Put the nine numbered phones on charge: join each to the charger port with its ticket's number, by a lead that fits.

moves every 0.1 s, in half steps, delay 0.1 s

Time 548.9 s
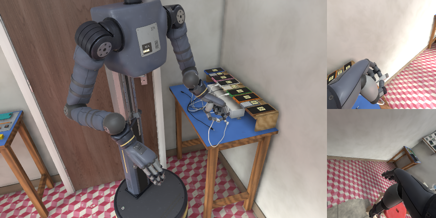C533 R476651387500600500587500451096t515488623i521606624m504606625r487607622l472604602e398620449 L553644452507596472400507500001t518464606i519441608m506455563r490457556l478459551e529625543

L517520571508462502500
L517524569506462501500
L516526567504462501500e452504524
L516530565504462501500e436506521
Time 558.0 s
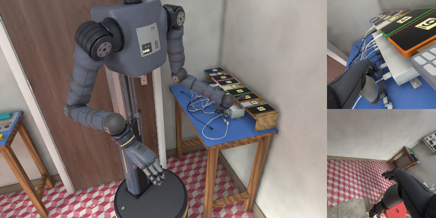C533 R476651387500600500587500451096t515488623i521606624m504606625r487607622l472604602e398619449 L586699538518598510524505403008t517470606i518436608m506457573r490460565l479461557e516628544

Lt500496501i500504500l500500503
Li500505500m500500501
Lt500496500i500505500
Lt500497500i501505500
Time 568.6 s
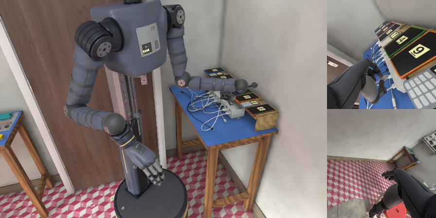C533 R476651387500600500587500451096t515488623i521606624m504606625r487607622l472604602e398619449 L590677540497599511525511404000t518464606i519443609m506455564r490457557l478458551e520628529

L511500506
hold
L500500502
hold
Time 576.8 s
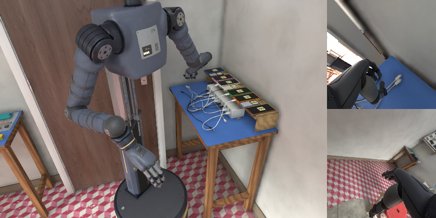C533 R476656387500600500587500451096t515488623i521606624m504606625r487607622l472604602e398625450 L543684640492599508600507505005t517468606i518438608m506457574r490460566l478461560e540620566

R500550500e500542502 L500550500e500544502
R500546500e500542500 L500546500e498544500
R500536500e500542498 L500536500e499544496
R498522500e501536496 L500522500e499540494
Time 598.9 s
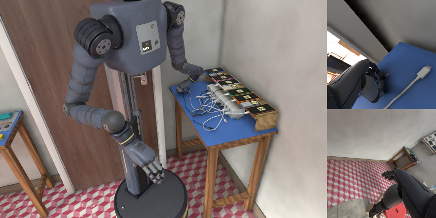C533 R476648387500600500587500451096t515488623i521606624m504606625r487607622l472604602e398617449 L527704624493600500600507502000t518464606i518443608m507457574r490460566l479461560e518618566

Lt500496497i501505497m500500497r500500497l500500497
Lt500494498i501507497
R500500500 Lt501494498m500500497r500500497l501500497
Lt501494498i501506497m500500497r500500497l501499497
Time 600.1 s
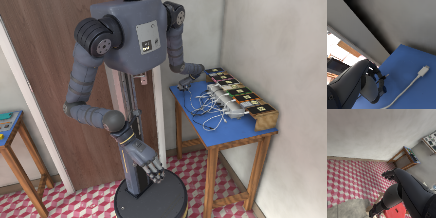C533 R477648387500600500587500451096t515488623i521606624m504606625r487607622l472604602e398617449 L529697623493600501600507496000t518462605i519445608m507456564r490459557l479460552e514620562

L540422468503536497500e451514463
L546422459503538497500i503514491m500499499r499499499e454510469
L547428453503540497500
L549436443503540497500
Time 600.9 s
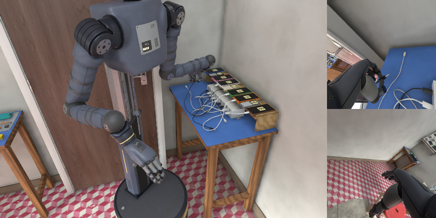C533 R477648387500600500587500451096t515488623i521606624m504606625r487607622l472604602e398617449 L550669599502600508581503442000t518462605i519445608m507455562r490458556l478459551e497625546

L545482416503538497500e474496496
L543484415503538497500e478494505
L546486414503538497500e485494513
L546488414503538497500e494496519
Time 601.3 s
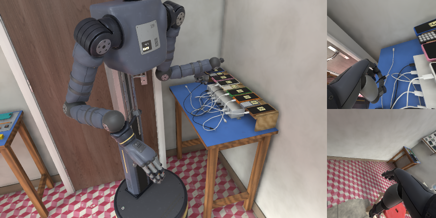C533 R476648387500600500587500451096t515488623i521606624m504606625r487607622l472604602e398617449 L560665581506599510562504421000t518462605i519445608m507455562r490458556l478459551e493624546

L546492412501538496500e502500509
L544496411501538496500e507502495
L544500411500538498500e513504488
L544506413500540500500e519506488
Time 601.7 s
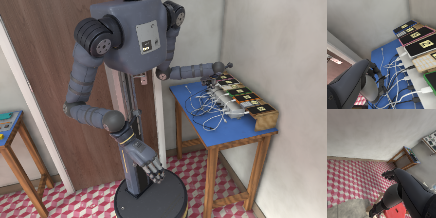C533 R476648387500600500587500451096t515488623i521606624m504606625r487607622l472604602e398617449 L569664562511599509537504407000t518462605i519445608m507455562r490458556l478459551e494624546

L546512414497536503500e530508484
L546518414495520511500e554510467
L546522414494504519500
L544526413496496518500
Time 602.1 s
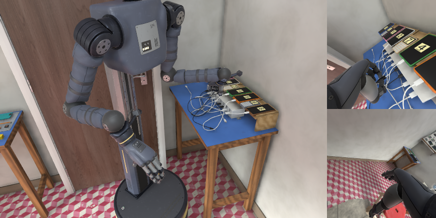C533 R476648387500600500587500451096t515488623i521606624m504606625r487607622l472604602e398617449 L577667546506600505522504402000t518462605i519445608m507455562r490458556l478459551e501625543

L543528415497496512500
L542526423
L539524437
L539524455
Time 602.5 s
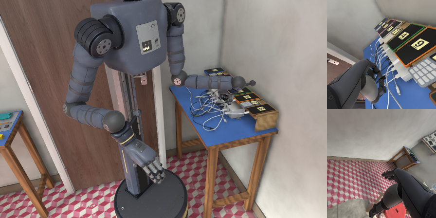C533 R477648387500600500587500451096t515488623i521606624m504606625r487607622l472604602e398617449 L587674527499600504523504403000t518462605i519445608m507455562r490458556l478459551e518626526

L539522472
L534516487
L525508497
L514504503
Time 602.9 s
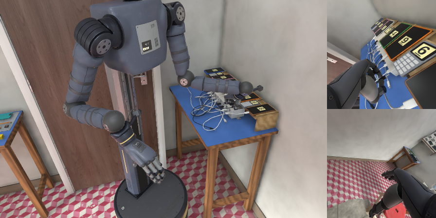C533 R477648387500600500587500451096t515488623i521606624m504606625r487607622l472604602e398617449 L594677523499600504523504403000t518462605i519445608m507455562r490458556l478459551e525624522

L506502501
L502500500
hold
hold
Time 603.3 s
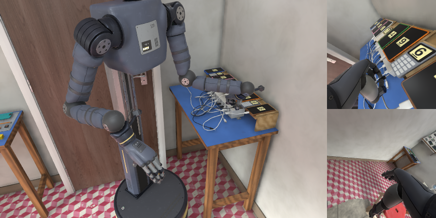C533 R476648387500600500587500451096t515488623i521606624m504606625r487607622l472604602e398617449 L595677524499600504523504403000t518462605i519445608m507455562r490458556l478459551e525624522

hold
L508500502500498498500
L516498503501498496500
L518498504501498496500
L516500503
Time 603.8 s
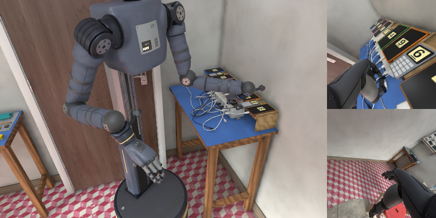C533 R476648387500600500587500451096t515488623i521606624m504606625r487607622l472604602e398617449 L597677524501600504524504403000t518462605i519445608m507455562r490458556l478459551e527623522

L512500503500500498500
L510498502e510498508
L510498502
L510500502
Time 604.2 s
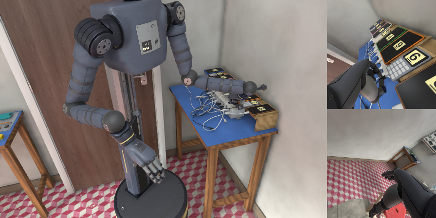C533 R476648387500600500587500451096t515488623i521606624m504606625r487607622l472604602e398617449 L600677525502600504525504403000t518462605i519445608m507455562r490458556l478459551e530623523

L508500502500496500500
L508500502500492500500
hold
hold
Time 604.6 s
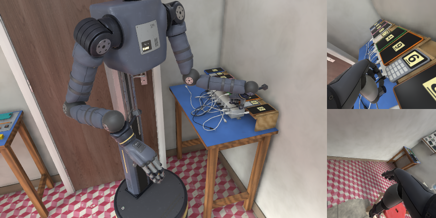C533 R476648387500600500587500451096t515488623i521606624m504606625r487607622l472604602e398617449 L601677525502600504527504404000t517462605i519445608m507455562r490458556l478459551e531622522

hold
hold
L506498501500494500500t503483490i504517488r500499500
L510498502500488500500t503482489i504518487
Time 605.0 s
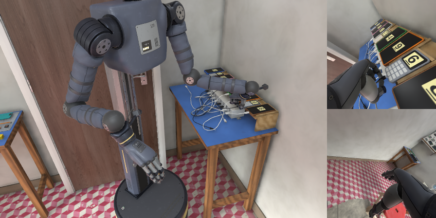C533 R476648387500600500587500451096t515488623i521606624m504606625r487607622l472604602e398617449 L601677525502600504528504404000t517462605i519445608m507455562r490458556l478459551e532622522

L512500503500486500500
L511500505500488500500
L513498505500488500500
L515498505500488500500
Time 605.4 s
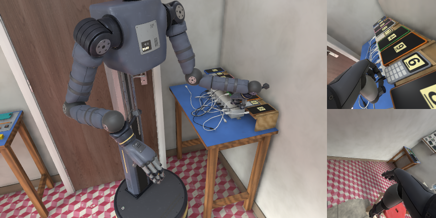C533 R476648387500600500587500451096t515488623i521606624m504606625r487607622l472604602e398617449 L602677525501600504536504407000t516462605i519445608m507455562r490457556l478459551e534621520

L517498506500488498500
L518500504500490498500
L514500503500494500500
hold
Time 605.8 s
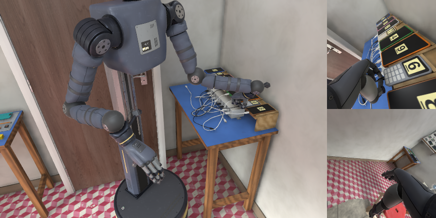C533 R476648387500600500587500451096t515488623i521606624m504606625r487607622l472604602e398617449 L604678525500600505544504410000t515461605i519445608m507455562r490457556l478459551e538619519

hold
hold
L504498501t503491495i502510494
L496498499t501500500i500501500
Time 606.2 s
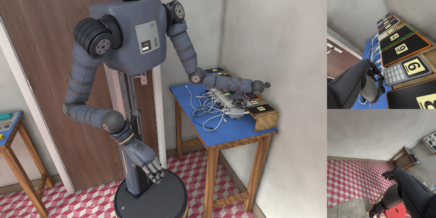C533 R476648387500600500587500451096t515488623i521606624m504606625r487607622l472604602e398617449 L604677525500600504544504410000t515461605i519445608m507455562r490457556l478459551e538619519

L494500499500502500500t500502500i500499500
L492500498500504500500t500502500i500497500
L488496497500510500500t500503500i500496499
L484490498500514500500t500507501i499492499m500501503r500501502l500501501
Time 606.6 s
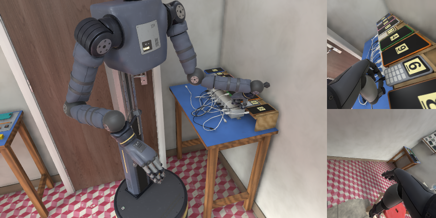C533 R477648387500600500587500451096t515488623i521606624m504606625r487607622l472604602e398617449 L602677525501600504541504409001t515464605i519442608m507455562r490457556l478459551e535621519

L483476502500510500500t502506502i499494500m500501506r500500504l501503503
L479466510t502503500r500501504l501502505
L471468528t502501500m499500506r500502506
L458478552502498500500m499500506r500502505l500500502e450516522
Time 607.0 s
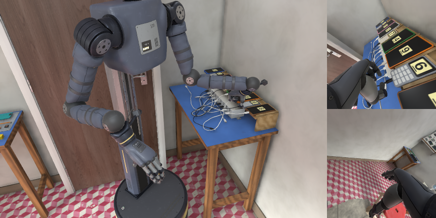C533 R476648387500600500587500451096t515488623i521606624m504606625r487607622l472604602e398617449 L599672526502600504537503407009t516470606i518436608m507456568r490458560l479461555e531622521

L445488572r500501504l500500502e439516527
L440494579502496498500m500500502e436514541
L441498583m500500501r500500502l501500502
L440500585502496500500m500500501
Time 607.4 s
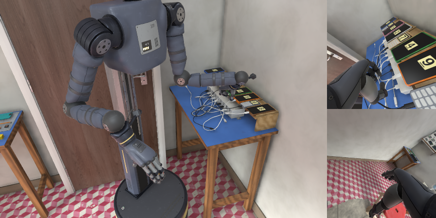C533 R476648387500600500587500451096t515488623i521606624m504606625r487607622l472604602e398617449 L587669541502600505539504408009t517470606i518435608m506456573r490460565l478461557e519625528

L440500585l500500502
L441500583502498500500
L441500583502498498500
L441500583502496498500e441492546
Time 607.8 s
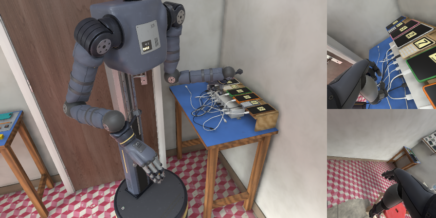C533 R477648387500600500587500451096t515488623i521606624m504606625r487607622l472604602e398617449 L573669562502600506541505409009t517470606i518435608m506456574r490460566l478461559e502626540

L441500583e443488547
L441500583502496500500e441484542
L441506583
L443514582502496498500
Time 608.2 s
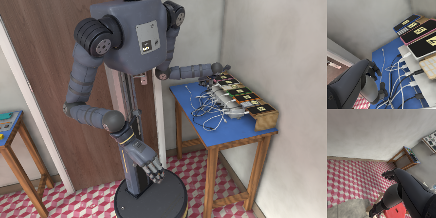C533 R476648387500600500587500451096t515488623i521606624m504606625r487607622l472604602e398617449 L560670580502600507543506410009t517470606i518435608m506456574r490460566l478461560e489623549

L447532572e452478541
L454550561e463476547
L468560544502498500500e479484528
L479564528e497496505
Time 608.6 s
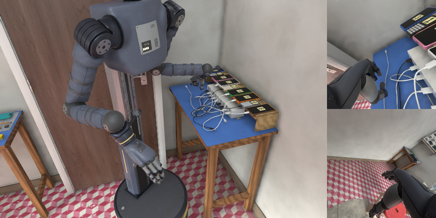C533 R476648387500600500587500451096t515488623i521606624m504606625r487607622l472604602e398617449 L551677592503600508544506410009t517470606i518435608m506456574r490460566l478461560e482619555

L489560514500498498500e504502499
L492552507500498498500e508500508
L498538502e509498516
L498526502e508496518
